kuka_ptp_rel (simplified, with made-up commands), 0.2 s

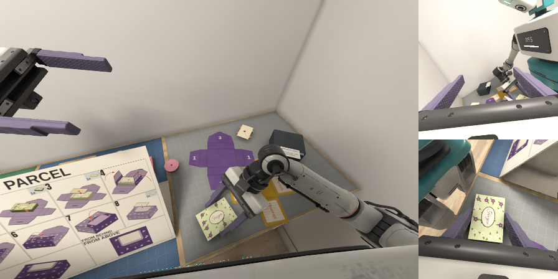R joints 22 37 -43 127 -107 90 -51, 256 -44 872, -24 52 -82, 91 42 0, 79. L joints 100 76 -95 101 -2 74 -101, 385 176 1243, -15 -99 -7, -95 16 -28, 128. Torso joints 398. Base. Camera 148 -8 1365, 66 -7 -75, -11 -99 0

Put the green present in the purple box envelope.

R: PTP_REL {A1 -0.05, A2 0.03, A3 0.03, A4 0.01, A5 0.01, A6 -0.08, A7 -0.08}
R: GRIP(68.6)
